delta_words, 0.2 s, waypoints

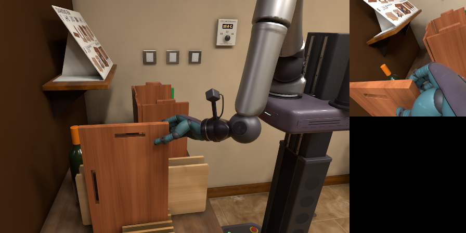R -43 284 569, -89 43 -15, -20 -8 98, 32, tips 15 23 124, 21 70 125, 4 70 125, -13 70 121, -28 73 109. Base. Camera 631, 1 37 93, 100 -2 0

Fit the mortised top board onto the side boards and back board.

R left 5 down 38 near 1 tipnear 2 tipleft 12 close 1t500499500i500501500m500501500r500500500l500499500 B500500500
